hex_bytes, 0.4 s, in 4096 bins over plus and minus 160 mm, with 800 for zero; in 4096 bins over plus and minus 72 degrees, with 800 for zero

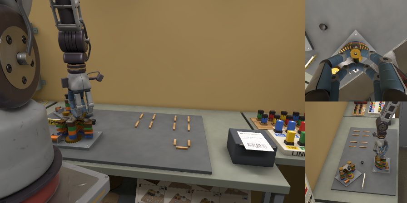R -253 272 696, 0 100 0, 61 0 -79, 20, tips 18 -19 147, 18 17 146, -18 7 143, -18 -7 143. Base. Camera 388, 0 31 95, 100 -1 0

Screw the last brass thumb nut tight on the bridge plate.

8087BC8007F87FF9F0D207FD7B280680084581180082480B8007DC80B800800800
